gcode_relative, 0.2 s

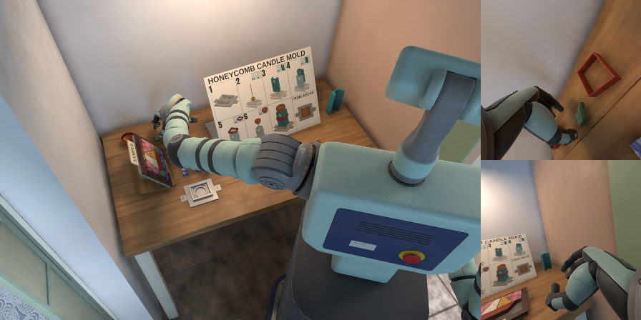R 318 -81 153, 35 82 -45, 93 -25 27, 15, tips 14 20 91, 14 59 92, 5 37 62. L 369 726 50, -33 32 -89, -73 -68 3, 24, tips 13 -14 104, 13 -65 105, 5 -37 62. Base. Camera -469 209 1077, 60 14 -79, 23 -97 0

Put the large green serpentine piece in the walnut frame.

T1 G91 G1 X-0.3 Y-0.1 Z0.1 A0.0 B0.0 C0.0 S15.6
T2 G91 G1 X-0.4 Y4.0 Z-18.1 A0.2 B-0.3 C1.1 S24.1
